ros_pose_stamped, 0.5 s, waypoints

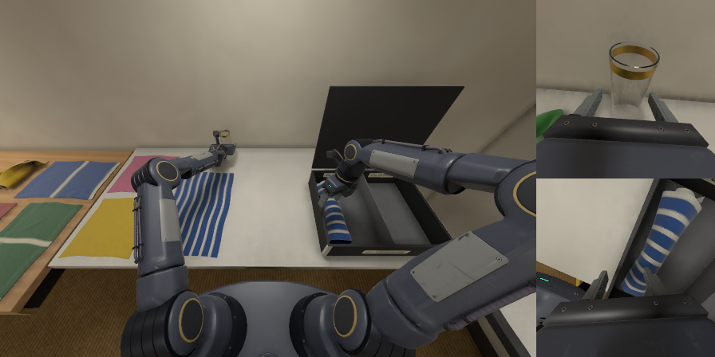R 417 -221 149, -3 15 -99, 46 -88 -14, 64. L 833 229 70, 91 0 -42, 0 -100 0, 84. Base. Head 0 49. Camera 52 0 687, 66 0 -75, 0 -100 0
right_pose: {position: {x: 0.4174, y: -0.2208, z: 0.1493}, orientation: {x: -0.968, y: -0.238, z: -0.002, w: 0.075}}
right_gripper: {position: 0.0641}
left_pose: {position: {x: 0.8334, y: 0.2289, z: 0.0696}, orientation: {x: 0.843, y: 0.002, z: 0.538, w: 0.001}}
left_gripper: {position: 0.0837}
base: {forward: 0.0000, left: 0.0000, turn_left: 0.000}
head: {pan: 0.001, tilt: 0.851}

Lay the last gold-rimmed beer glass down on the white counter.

right_pose: {position: {x: 0.3936, y: -0.1737, z: 0.1539}, orientation: {x: -0.900, y: -0.434, z: 0.000, w: 0.048}}
right_gripper: {position: 0.0541}
left_pose: {position: {x: 0.8414, y: 0.2285, z: 0.0668}, orientation: {x: 0.843, y: 0.002, z: 0.538, w: 0.001}}
base: {forward: 0.0000, left: 0.0001, turn_left: 0.000}
head: {pan: -0.002, tilt: 0.850}
